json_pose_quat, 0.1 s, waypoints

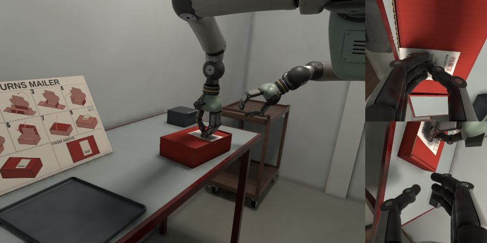R 451 -152 163, 64 44 -63, 51 37 78, 20, tips 0 -20 145, 23 18 146, 0 18 147, -23 17 146. L 511 23 89, 4 -1 -100, 100 1 4, 0, tips 0 9 144, 23 -2 146, 0 -6 147, -23 -2 146. Base. Camera -49 841 407, 61 -74 -28, -76 -65 6
{"right": {"position": [0.451, -0.152, 0.163], "rotation": [0.201, 0.412, 0.803, 0.380], "gripper": 0.020, "thumb": [0.000, -0.020, 0.145], "index": [0.023, 0.018, 0.146], "middle": [0.000, 0.018, 0.147], "ring": [-0.023, 0.017, 0.146]}, "left": {"position": [0.511, 0.023, 0.089], "rotation": [0.016, 0.704, 0.710, 0.011], "gripper": 0.000, "thumb": [0.000, 0.009, 0.144], "index": [0.023, -0.002, 0.146], "middle": [0.000, -0.006, 0.147], "ring": [-0.023, -0.002, 0.146]}, "base": [0.000, 0.000, 0.000]}

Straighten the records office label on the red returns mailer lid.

{"right": {"position": [0.451, -0.152, 0.162], "rotation": [0.204, 0.416, 0.799, 0.382], "thumb": [0.000, -0.021, 0.145], "index": [0.023, 0.017, 0.146], "ring": [-0.023, 0.018, 0.147]}, "left": {"position": [0.514, 0.023, 0.089], "rotation": [0.018, 0.704, 0.710, 0.010], "thumb": [0.000, 0.007, 0.144], "middle": [0.000, -0.002, 0.146]}}
